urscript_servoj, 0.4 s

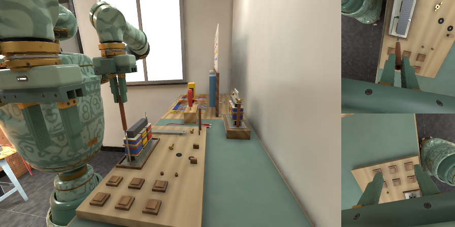R joints 137 71 -112 112 148 -122 -8, 420 -366 236, 0 0 -100, -100 -1 0, 57. L joints 118 -10 -84 75 148 -119 38, 402 -127 259, 0 0 -100, 100 0 0, 12. Torso joints 295. Base. Camera 665 -562 348, -24 93 -29, 97 23 -7
servoj([2.3912, 1.2344, -1.9584, 1.9540, 2.5867, -2.1220, -0.1471]) # right
rq_move(123) # right
servoj([2.0622, -0.1817, -1.4728, 1.3085, 2.5847, -2.0812, 0.6600]) # left
rq_move(228) # left
set_torso([0.295])
set_base([0.000, 0.000, 0.0000])

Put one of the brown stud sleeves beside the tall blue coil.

servoj([2.0468, -0.1800, -1.4777, 1.3206, 2.5614, -2.0669, 0.6591]) # left
rq_move(255) # left
